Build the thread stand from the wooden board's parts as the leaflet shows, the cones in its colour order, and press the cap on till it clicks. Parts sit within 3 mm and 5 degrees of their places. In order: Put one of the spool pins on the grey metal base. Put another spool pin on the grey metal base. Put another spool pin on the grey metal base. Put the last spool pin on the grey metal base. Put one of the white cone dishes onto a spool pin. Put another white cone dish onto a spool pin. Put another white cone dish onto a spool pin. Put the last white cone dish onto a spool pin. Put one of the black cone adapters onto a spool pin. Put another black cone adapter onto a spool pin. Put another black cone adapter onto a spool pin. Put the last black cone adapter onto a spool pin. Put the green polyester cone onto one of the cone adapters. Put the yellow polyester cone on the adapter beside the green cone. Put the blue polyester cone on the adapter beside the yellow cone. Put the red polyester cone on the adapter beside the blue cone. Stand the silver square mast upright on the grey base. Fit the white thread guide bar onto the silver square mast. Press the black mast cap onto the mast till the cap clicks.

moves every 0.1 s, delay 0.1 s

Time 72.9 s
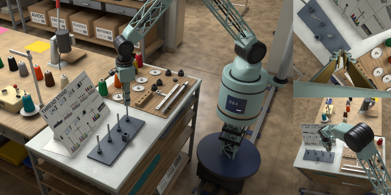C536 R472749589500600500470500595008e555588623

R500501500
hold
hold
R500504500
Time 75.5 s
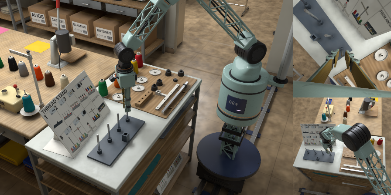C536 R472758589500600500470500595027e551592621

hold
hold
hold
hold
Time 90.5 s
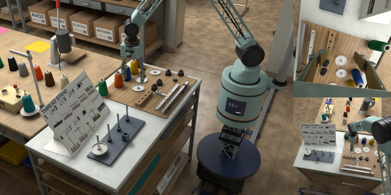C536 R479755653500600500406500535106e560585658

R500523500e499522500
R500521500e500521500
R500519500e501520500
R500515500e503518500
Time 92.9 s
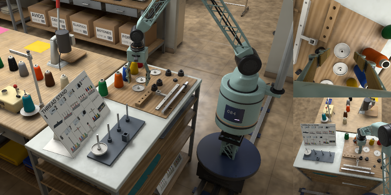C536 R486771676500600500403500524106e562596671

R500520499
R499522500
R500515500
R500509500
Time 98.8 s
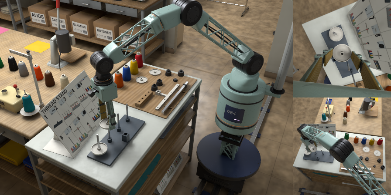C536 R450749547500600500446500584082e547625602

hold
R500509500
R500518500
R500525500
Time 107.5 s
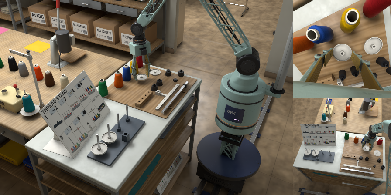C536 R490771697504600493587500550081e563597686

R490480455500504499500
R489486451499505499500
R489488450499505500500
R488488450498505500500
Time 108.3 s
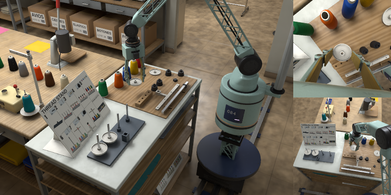C536 R481757654504600494593499536081e565593662

R489486450498505500500
R489487450498505500500
R488488450498506500500
R488488450498506501500
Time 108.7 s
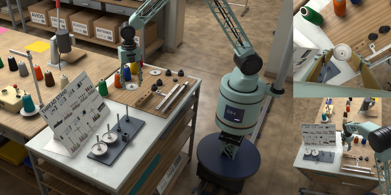C536 R476751632503600494596499528081e565594651

R488487450498505501500
R489487450498505500500
R489487451498505500500
R488488450498505500500
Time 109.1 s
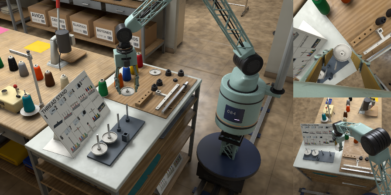C536 R471745610503600494598499520081e565596641

R489488450498505501500
R488488450498505501500
R489487450498505501500
R488488450498505500500
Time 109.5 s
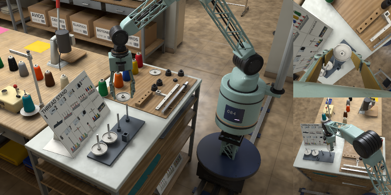C536 R466739588502600493599499512081e563600630

R488489450498505501500
R490500456498505501500
R493518468
R495526481498502501500
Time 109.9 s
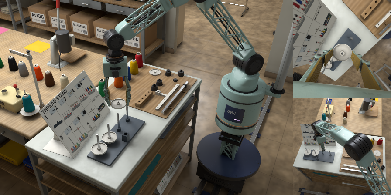C536 R462739569501600493600499506081e559606620

R498522493
R500513500
R500508502
hold
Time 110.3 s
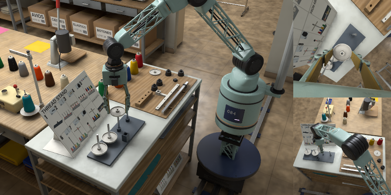C536 R461746568500600491600500505081e557608619

hold
hold
R499501500
R499502500
R500503500
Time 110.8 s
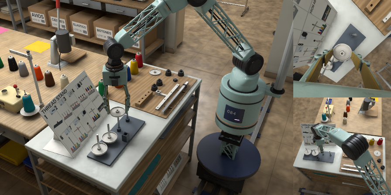C536 R461747568500600491600500505081e556608619

R500503500
R500505500
R500506500
R500504500
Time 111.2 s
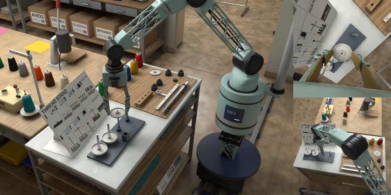C536 R461749568500600491600500505081e556609618

hold
hold
R500509500
R500518500
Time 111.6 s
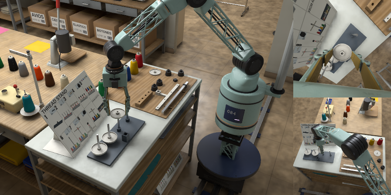C536 R461750568500600491600500505081e555610618

R500525500
R501526500
R500528500
R500527500
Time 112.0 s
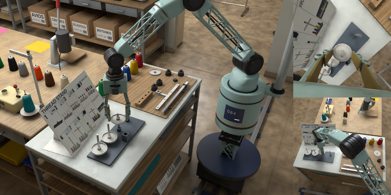C536 R461762568501600491600500505081e551614616

R500524501
R500522501
R500517500
R500510500
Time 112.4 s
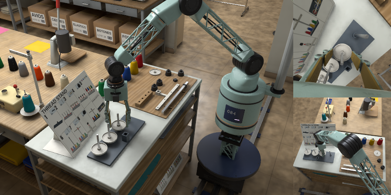C536 R461772568501600491600500505081e548618615

R500506500
R500504500
hold
hold
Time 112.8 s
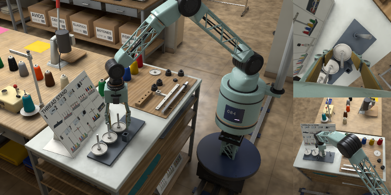C536 R461774568500600491600500505081e547619614

R501501500500500500518
hold
hold
hold
hold
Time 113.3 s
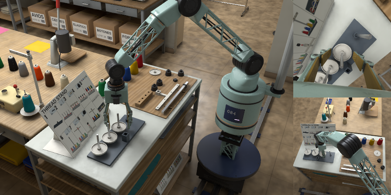C536 R461774568500600491600500505100e547619614

hold
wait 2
R500489500
R500476500
R500461502
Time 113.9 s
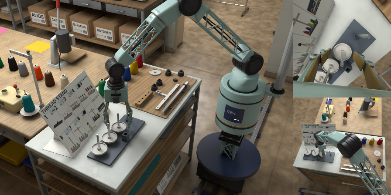C536 R462769568500600491600500505100e549616615

R501453504500499500500
R505452515501497499500
R509459527501495499500
R512475539501493499500
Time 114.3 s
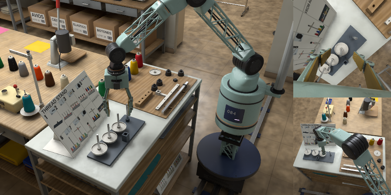C536 R463749574500600492600501509100e558606622

R516488547501492499500
R517499550501491499500
R517504551502491499506
R517506551502491499500
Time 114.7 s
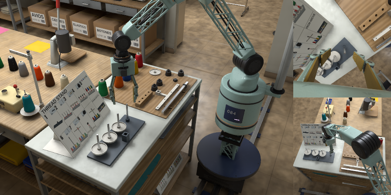C536 R471747595500600492598502522100e564598634

R518507552502490498500
R517506552503491499500
R517506551503491499500
R517506551503491499500
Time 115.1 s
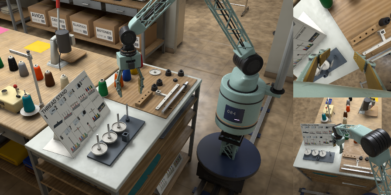C536 R478749618501600493593501536106e568593645

R517506551503491499500
R518507551503491499500
R517506551502491499500
R517506551502491499500
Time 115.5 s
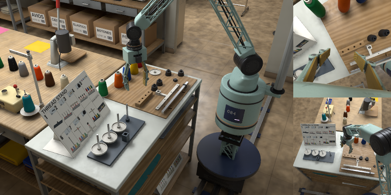C536 R486752641502600494587501549106e572589655

R517506551503491500500
R517506551503491500500
R517506551503491500500
R517506551503491499500
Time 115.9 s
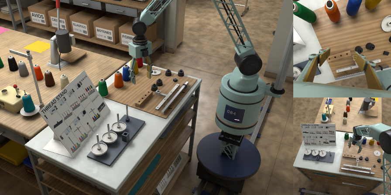C536 R493755663501600495579502561106e576587666

R517506551503491499500
R517506551503491500500
R517506551503491500500
R517506551503491500500
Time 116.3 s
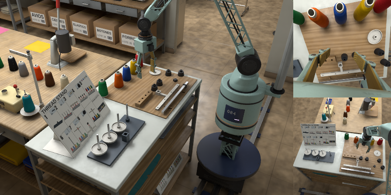C536 R501757686501600497570501572106e579586677

R516507551503491500500
R517506551503491500500
R517505551503491500500
R517506552503491500500
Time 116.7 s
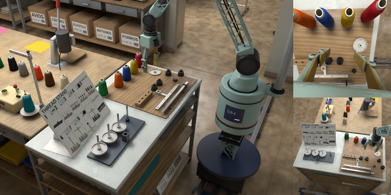C536 R509760708500600498559502581106e582585688

R517507550503491500500
R514515542503493500500
R511521532503495500500
R505522518503497499500
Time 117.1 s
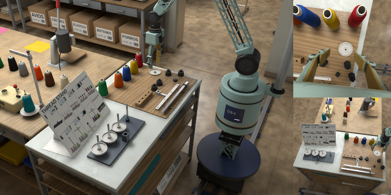C536 R515766727499600498549502587106e581588698

R502517506
R500511500
R500506500
hold
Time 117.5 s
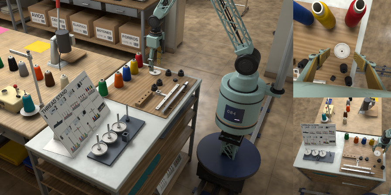C536 R515771728500600500548500588106e578590700

hold
hold
R499510500
R499520500
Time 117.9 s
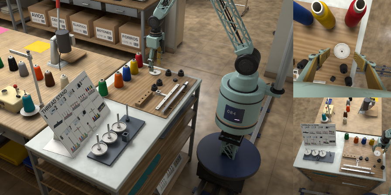C536 R515772728500600501549499587106e576591700

R499522500
R501516500
R500510500
R500506500
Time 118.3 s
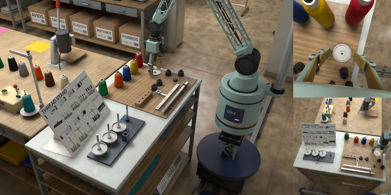C536 R515780728501600501549499587106e571595703

hold
hold
hold
R500500500500500500460
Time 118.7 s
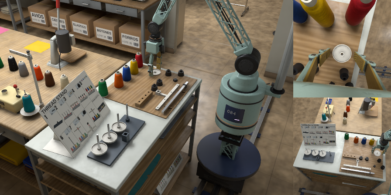C536 R515781728500600501549499587106e571595703

R500500500500500500460
R500500500500500500460
hold
R500500500500500500460
R500500500500500500460
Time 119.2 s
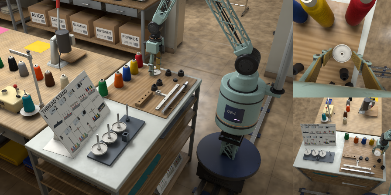C536 R515781728500600501549499587082e571595703

R500498500500500500490
R500489500500500500490
R499479497500499500490
R496472484500496500500
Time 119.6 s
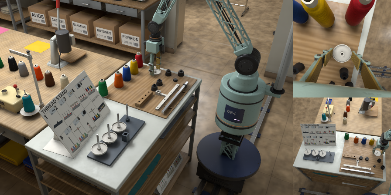C536 R515778728500600501548499588082e574593701

R491471469500493500500
R487477458500491499500
R485485452499490499500
R483489450498489499500
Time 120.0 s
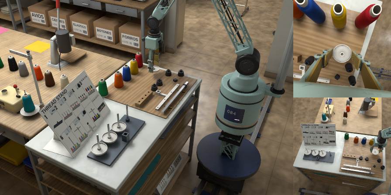C536 R511766714500600502538498592082e578587688

R484489449498489500500
R484489449498489500500
R484489449497489501500
R484489449497489500500
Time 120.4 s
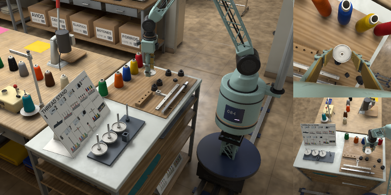C536 R504761691501600503522497598082e578586676

R484489449497488500500
R484489449498488500500
R484489450498489501500
R484489449497489500500
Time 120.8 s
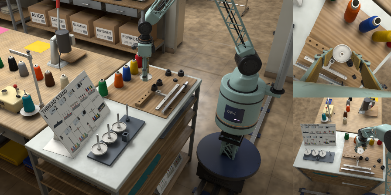C536 R497756669500600503504497600082e578586664

R484489449497489500500
R484489449498489500500
R484489449498489500500
R483489449497489500500
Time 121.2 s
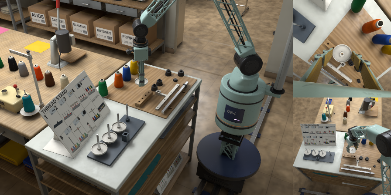C536 R490751646500600503487497599082e576587653

R484489449497489500500
R484489449498489500500
R484489449498489501500
R484490450498489500500
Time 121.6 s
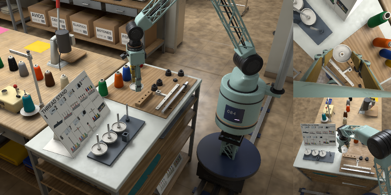C536 R483745624501600502470498595082e574590643

R484489449498489500500
R483490449498488500500
R484491450498489501500
R485501456498491501500
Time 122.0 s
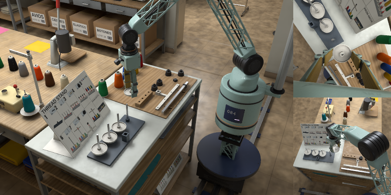C536 R476740601501600502454498589082e570594632

R489510465498492500500
R493516481
R497515495498499501500
R500511501
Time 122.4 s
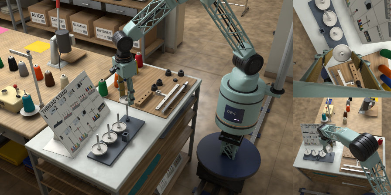C536 R472744589501600502446499584082e565599626

R500506501
hold
hold
R500503500501500501500
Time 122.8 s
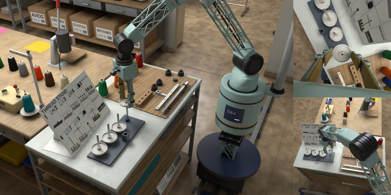C536 R472746589500600500446500584082e565599627

R500506500
R500507501501500501500
R500506501
R500503500
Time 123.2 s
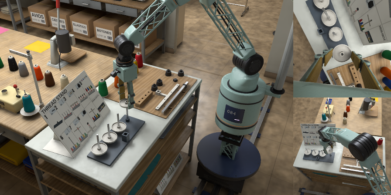C536 R472749589499600502446498584082e564600626

R500501500
hold
hold
R500509500
R500518500
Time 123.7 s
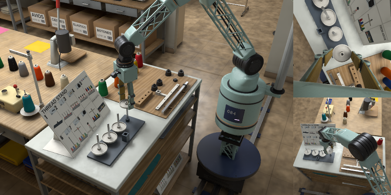C536 R472750589499600502446498584082e564600626

R499525499
R500527500
R500528500
R501527500
